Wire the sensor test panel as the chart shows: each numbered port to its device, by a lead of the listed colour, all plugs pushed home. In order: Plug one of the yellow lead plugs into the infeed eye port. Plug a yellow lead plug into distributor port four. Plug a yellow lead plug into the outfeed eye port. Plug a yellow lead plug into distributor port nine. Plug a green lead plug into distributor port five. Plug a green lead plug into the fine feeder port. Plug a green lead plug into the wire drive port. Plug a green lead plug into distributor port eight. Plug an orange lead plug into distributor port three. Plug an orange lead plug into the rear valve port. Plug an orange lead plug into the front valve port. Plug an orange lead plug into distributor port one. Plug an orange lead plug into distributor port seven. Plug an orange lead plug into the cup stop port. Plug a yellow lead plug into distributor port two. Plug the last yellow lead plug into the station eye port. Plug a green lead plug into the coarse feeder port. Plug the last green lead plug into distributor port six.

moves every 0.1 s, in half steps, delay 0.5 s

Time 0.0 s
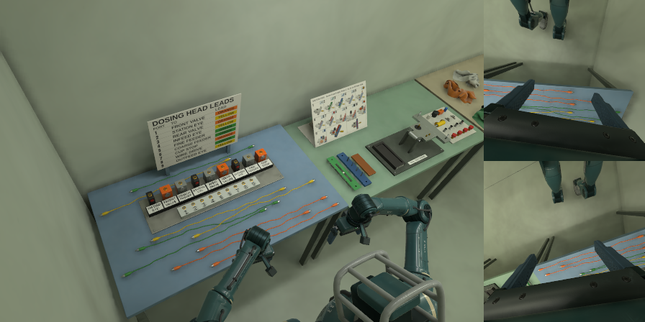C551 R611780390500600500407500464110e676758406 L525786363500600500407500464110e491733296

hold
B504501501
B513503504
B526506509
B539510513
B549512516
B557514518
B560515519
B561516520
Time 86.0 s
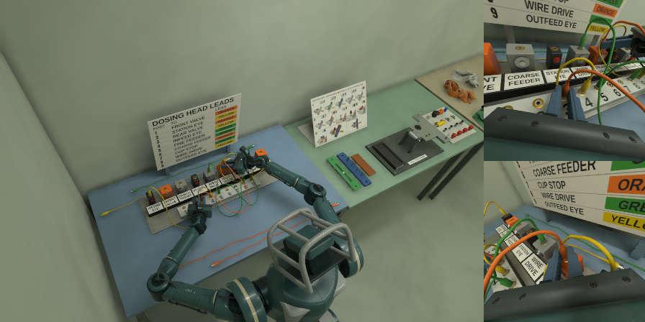C551 R495843518412543519521500598013e604819462 L473854473499543590600500501013e445818355

hold
R501500498 L501502498
R509496497 L501496488
R522490496 L501488477
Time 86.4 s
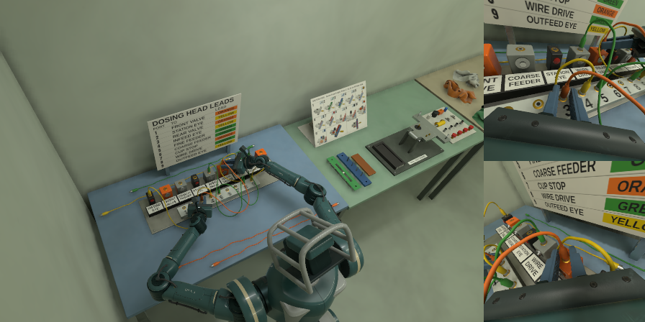C551 R495842518412543519522500598020e604818462 L473854473499542591600500501020e445818355

R541476493 L499474458
R556462492 L497462443e483468446
R565446493 L491446434499500502500
R569438493500498500500 L487436433496500502503
R574446487501496491500 L483444431484500506503
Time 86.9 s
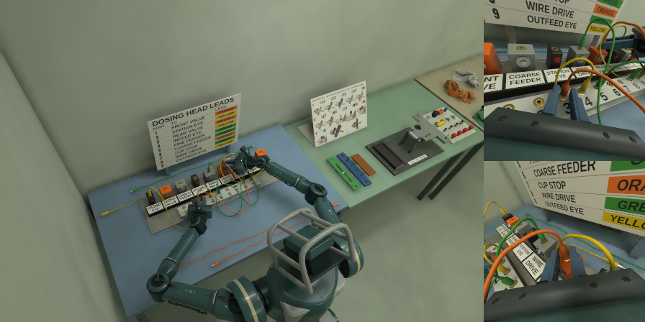C551 R497842518412543519522500598020e605818462 L473853472499543590600500502020e445818354

R578460477502492479503 L482460430471502512497
R584484465503488466500 L478484428456502516500
R589506454504484455496 L478504425443502520500
R589520449505484450500 L479512423437504523500
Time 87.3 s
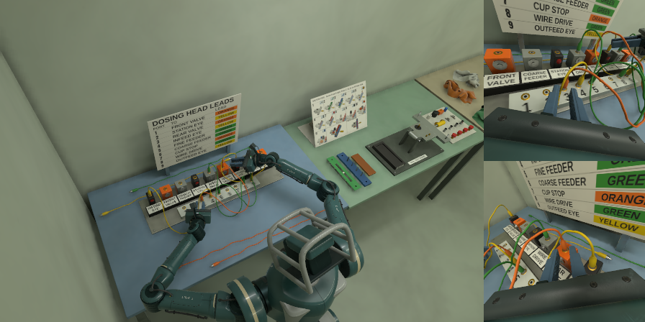C551 R509833516412543520522500598020e618815464 L472844460498543590600500502020e442813344

R590522447506484448500 L479512423434508523500
R592524446505482446500 L480512426437516523500
R594522445505482446500 L481512432440526522500
R592522446504482447500e525466488 L482512437445534521500e504474519
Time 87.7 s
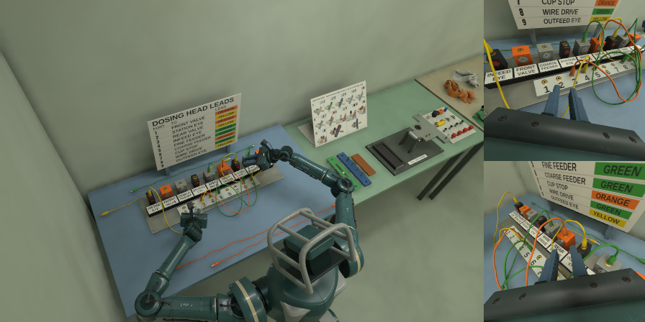C551 R526826510420557516515494599022e633806464 L467837444494563577600510500018e441802333

R593524447505482446500 L482510440447542518500
R592522446505482446500 L483508443448544516500
R594522445505482446500 L481510442448546516500
R593522447505482446500 L481512442451544515500
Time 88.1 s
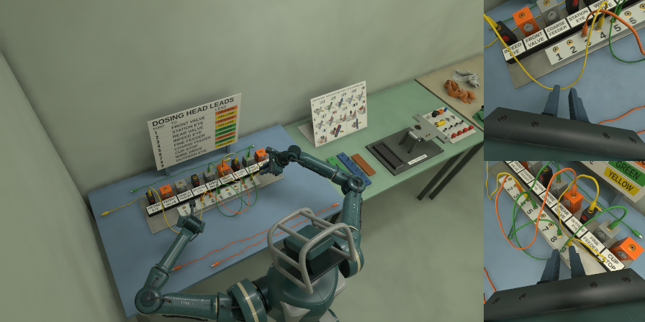C551 R545831499445583510499487599018e642799461 L463839428486589543596523484018e441795335

R592522449504484447500 L482514440454542515500
R590526447504484447500 L480524436459538514500
R587528450503484452500 L480534433468534512500
R580536452503486459500e520500492 L479542431475528512500
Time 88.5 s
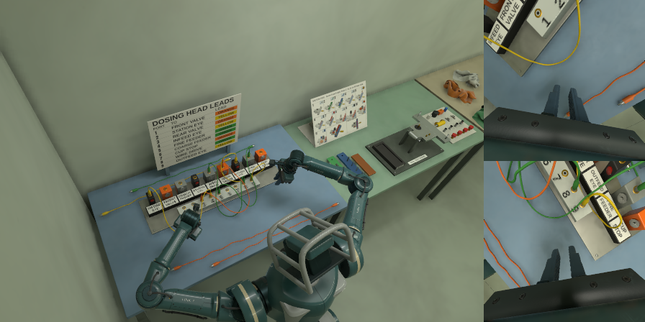C551 R565835488478597510482486597018e648793459 L459841415482598512582522447018e442791338

R575544456502490468500e524506489 L480546433481524511500
R567548461502492475500 L484540448487518508500
R558548467502494479500 L490528464492512504500
R543538476500496486500 L495516482496506502500
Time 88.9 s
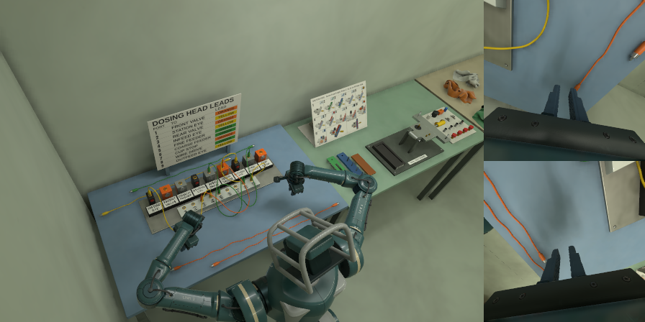C551 R585840477513598513466492594018e651791457 L455845402472595488560508421018e442791340

R527526485500498493500
R513516492501498496500 L500502500
hold
R500502500
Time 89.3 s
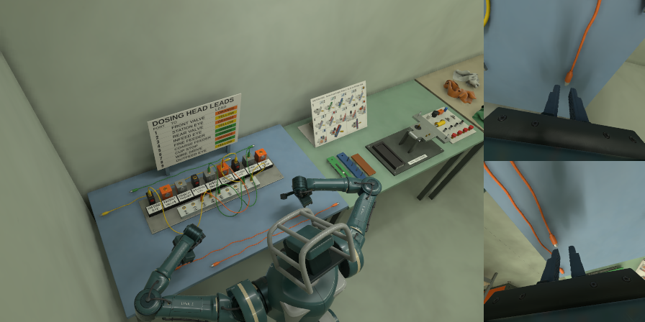C551 R600849468533593518458498591018e656793455 L451853390463591482546501411018e441795332

hold
hold
hold
R498510499 L499510502
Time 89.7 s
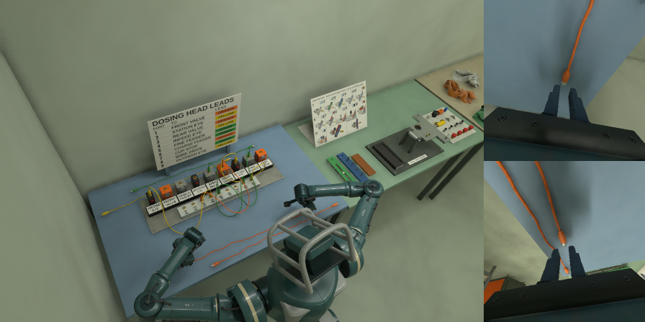C551 R605855465538591519456500590018e659795453 L450855388462591481545500411018e441796330

R497520498 L499522502
R496530499498500499500 L499534502
R497536501 L500538500
R500532500 L500534500
R500524500 L500524500
R500516500 L502516501e499496504
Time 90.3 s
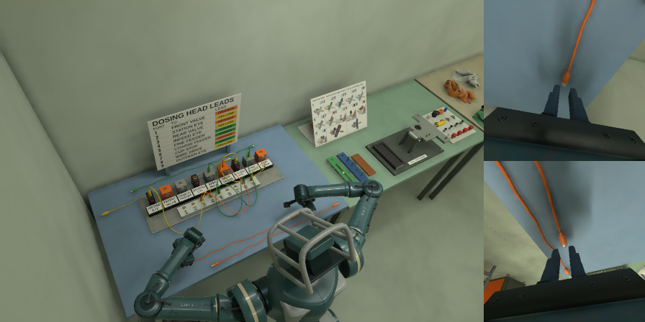C551 R605856465538591519456500590018e659796454 L450856389462591481545500411018e441796330

R500510500 L500510500
R500506500
L500508500498500499500
hold
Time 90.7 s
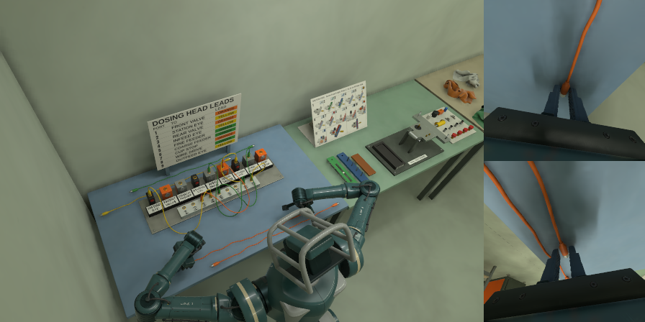C551 R605863465538591518456501590018e658798455 L450863389462591481545500411018e441798331

hold
R500506500500500500493 L500506500501500498493
R500504500
L499504502
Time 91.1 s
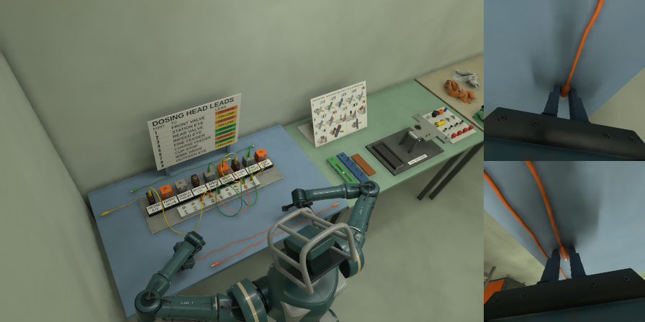C551 R604864465538591518456500590018e657799455 L450864389462590481545500411018e441798332

hold
L498502503
R499504502499500502497 L498502503502500501497
hold
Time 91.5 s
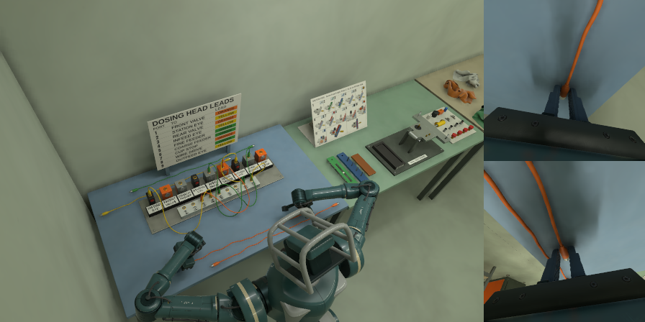C551 R604864465539590518456500590014e657799455 L451864388462591480545499411014e441798332

R499502502 L499500502500500500500
R499492502 L502492501
R497480501 L503478502
R489456498 L511456505
R479438496 L518440509
